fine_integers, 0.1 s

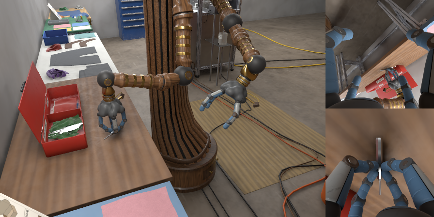R -69 -730 881, 0 0 -100, 75 -66 0, 13, tips 0 -17 174, 16 2 175, 3 15 174, -16 -3 175. L 407 -547 990, -44 -39 -81, 69 -72 -2, 160, tips 0 89 179, 90 0 179, 0 -90 179, -90 0 179. Base. Camera 643 -1505 1599, -41 76 -51, 89 46 -3
-6930,-73009,88090,-28622,-12951,49,1273,0,-1720,17405,1574,221,17455,283,1513,17420,-1595,-345,17454,40650,-54702,99028,25938,10610,-8576,15971,0,8942,17854,8956,9,17894,0,-8989,17872,-9010,-4,17906,0,0,0

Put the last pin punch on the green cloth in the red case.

-7206,-73370,90307,-28671,-12974,310,43,0,-1366,17208,744,32,16961,14,733,16971,-750,-16,16978,40644,-54707,99018,25932,10601,-8570,15949,0,8957,17851,9019,9,17837,0,-8939,17846,-9023,-4,17850,-9,-4,-1
